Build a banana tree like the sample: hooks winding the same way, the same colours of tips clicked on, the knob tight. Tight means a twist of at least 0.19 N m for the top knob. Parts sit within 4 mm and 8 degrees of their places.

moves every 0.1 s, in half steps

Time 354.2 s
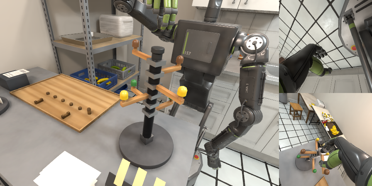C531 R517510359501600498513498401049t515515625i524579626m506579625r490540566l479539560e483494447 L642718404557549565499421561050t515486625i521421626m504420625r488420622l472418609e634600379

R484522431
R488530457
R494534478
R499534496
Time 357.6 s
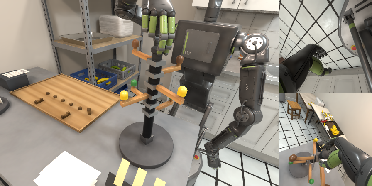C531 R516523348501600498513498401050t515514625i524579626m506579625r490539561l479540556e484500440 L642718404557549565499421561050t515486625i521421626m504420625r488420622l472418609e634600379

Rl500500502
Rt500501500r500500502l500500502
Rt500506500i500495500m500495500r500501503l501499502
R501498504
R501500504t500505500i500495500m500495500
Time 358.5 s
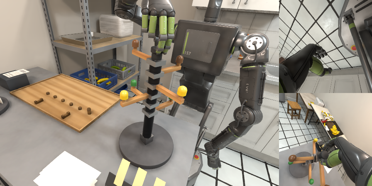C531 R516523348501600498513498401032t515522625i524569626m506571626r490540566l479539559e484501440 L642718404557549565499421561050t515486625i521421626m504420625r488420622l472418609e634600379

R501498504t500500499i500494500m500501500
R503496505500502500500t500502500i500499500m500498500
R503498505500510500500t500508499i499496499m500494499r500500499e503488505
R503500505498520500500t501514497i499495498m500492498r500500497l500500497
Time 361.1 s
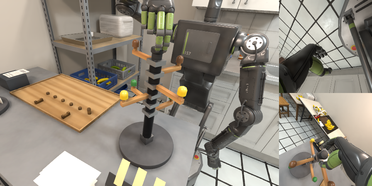C531 R516520349501600497493497400051t515514624i524579625m507580625r490540565l478540558e486496441 L642718404557549565499421561050t515486625i521421626m504420625r488420622l472418609e634600379

R505458515
R508454532l501499501
R511454555e493474535
R516462579e483476554
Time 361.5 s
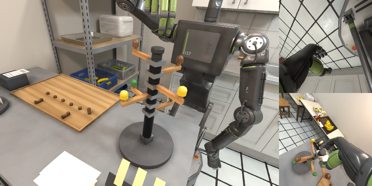C531 R517512355501600497494497400051t515514624i524579625m507580625r490540566l479539559e486492445 L642718404557549565499421561050t515486625i521421626m504420625r488420622l472418609e634600379

R520472600e475484564
R521482604e474490566
R519488596e479492561
R517492575
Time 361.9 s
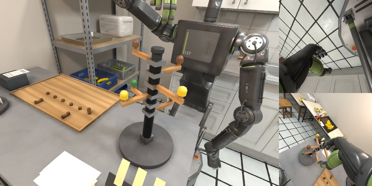C531 R522508378500600497493497400051t515514624i524579625m507580625r490540566l479539559e480489459 L642718404557550565499421561050t515486625i521421626m504420625r488420622l472418609e634600379

R512492551
R508496528
hold
hold
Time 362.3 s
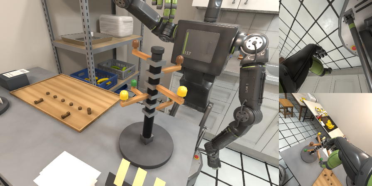C531 R523507383501600497493497400051t515514624i524579625m507580625r490540566l479539559e479489464 L642718404557549565499421561050t515486625i521421626m504420625r488420622l472418609e634600379

hold
hold
R501498504
hold
hold
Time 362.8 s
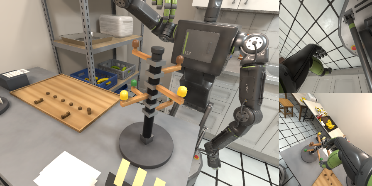C531 R523507383501600497493497400051t515514624i524579625m507580625r490540566l479539559e479489463 L642718404557550565499421561050t515486625i521421626m504420625r488420622l472418609e634600379

hold
hold
hold
hold
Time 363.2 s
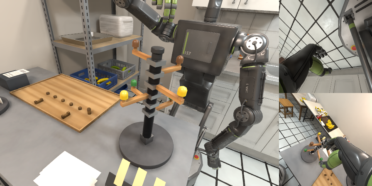C531 R523507383501600497493497400051t515514624i524579625m507580625r490540566l479539559e479489463 L642718404557549565499421561050t515486625i521421626m504420625r488420622l472418609e634600379

hold
hold
hold
hold
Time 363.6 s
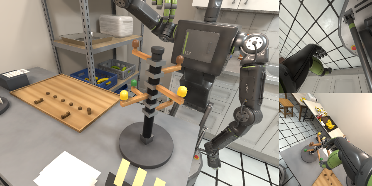C531 R523507383501600497493497400051t515514624i524579625m507580625r490540566l479539559e479489463 L642718404557549565499421561050t515486625i521421626m504420625r488420622l472418609e634600379

done
